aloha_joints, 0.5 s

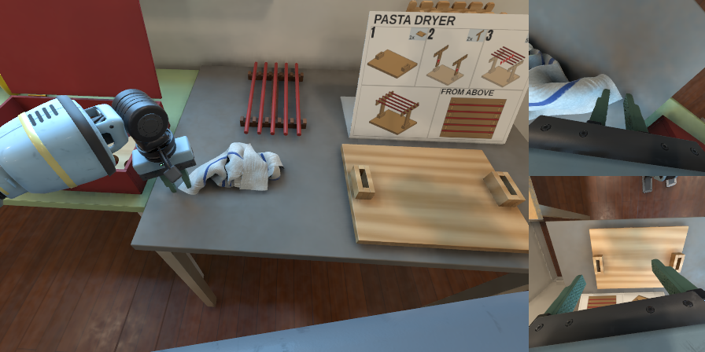R joints 42 101 2 112 106 -100 22, 371 -490 261, 0 0 -100, 0 100 0, 110. L joints 102 29 -85 84 77 -83 66, 562 140 13, 1 -6 -100, -20 98 -6, 24. Torso joints 387. Base. Head -8 53. Camera 194 -10 502, 60 -8 -80, -14 -99 0
[1.774, 0.498, -1.481, 1.460, 1.347, -1.442, 1.160, 0.22, 0.725, 1.762, 0.037, 1.956, 1.848, -1.747, 0.389, 1.00, 0.387, 0.000, 0.000, 0.000, -0.138, 0.924]

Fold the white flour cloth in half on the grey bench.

[1.766, 0.496, -1.480, 1.457, 1.347, -1.427, 1.153, 0.00, 0.717, 1.765, 0.043, 1.955, 1.851, -1.744, 0.389, 1.00, 0.387, 0.000, 0.000, 0.000, -0.139, 0.923]
